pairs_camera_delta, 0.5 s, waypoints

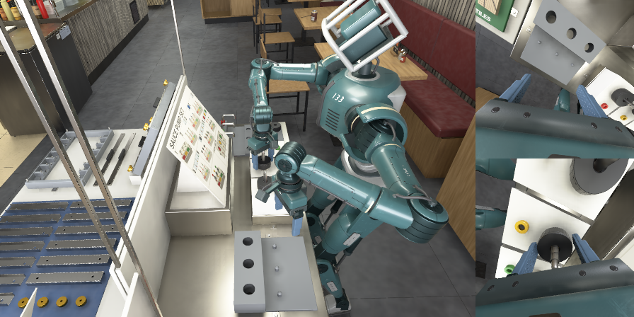R 99 14 1213, 6 79 61, -79 41 -45, 67. L 136 164 860, 6 79 61, -34 -55 76, 90. Base. Camera 913, -6 -79 -61

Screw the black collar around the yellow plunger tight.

R: position x=+0 y=+0 z=+0 rotation rx=-3.7 ry=-49.5 rz=-38.2 | L: position x=+0 y=+0 z=+0 rotation rx=-0.1 ry=-0.1 rz=+0.0
